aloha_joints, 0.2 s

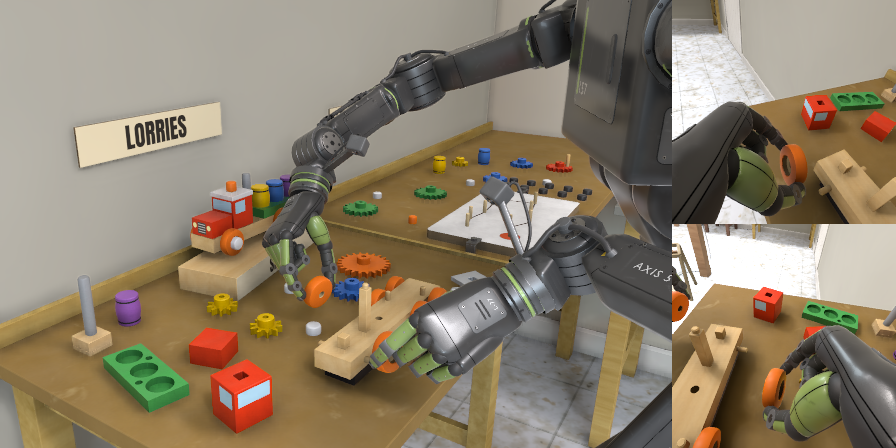R joints 67 29 -92 85 102 -33 0, 457 39 868, -35 36 -87, 65 76 5, 26, tips 15 19 124, 15 74 125, 6 45 63, -11 42 56, -22 42 51. L joints -4 59 -52 140 -30 -78 142, 347 219 877, 57 -39 -72, -62 -78 -6, 26, tips 15 -19 124, 15 -73 126, 6 -45 63, -10 -42 56, -22 -42 51. Torso joints 456. Base. Camera 365 832 1244, 7 -94 -34, -100 -8 1
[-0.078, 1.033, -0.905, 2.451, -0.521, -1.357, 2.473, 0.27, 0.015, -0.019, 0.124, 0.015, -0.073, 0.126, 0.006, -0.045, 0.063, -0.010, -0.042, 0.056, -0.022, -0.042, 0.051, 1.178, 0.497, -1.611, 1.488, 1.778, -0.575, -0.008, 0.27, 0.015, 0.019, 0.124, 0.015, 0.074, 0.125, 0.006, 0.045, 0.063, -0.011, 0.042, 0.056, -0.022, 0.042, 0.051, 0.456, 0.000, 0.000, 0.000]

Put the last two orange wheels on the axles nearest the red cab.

[-0.139, 0.845, -0.957, 2.343, -0.757, -1.416, 2.556, 0.11, 0.015, -0.030, 0.123, 0.016, -0.061, 0.123, 0.006, -0.044, 0.063, -0.010, -0.042, 0.057, -0.021, -0.042, 0.051, 1.092, 0.266, -1.466, 1.149, 1.988, -0.786, -0.336, 0.11, 0.015, 0.030, 0.122, 0.016, 0.063, 0.123, 0.006, 0.045, 0.063, -0.011, 0.043, 0.056, -0.022, 0.042, 0.051, 0.456, 0.000, 0.000, 0.000]
